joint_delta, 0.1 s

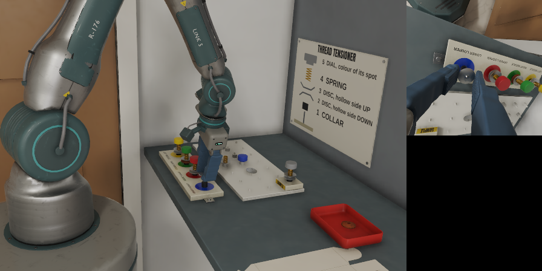R joints 32 22 130 36 28 -14, 426 -163 61, 22 19 -96, 73 62 29, 29. Torso joints 124. Base. Camera -549 -507 517, 89 32 -33, 34 -94 2

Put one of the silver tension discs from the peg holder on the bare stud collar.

R500505500505496494498 B500500500
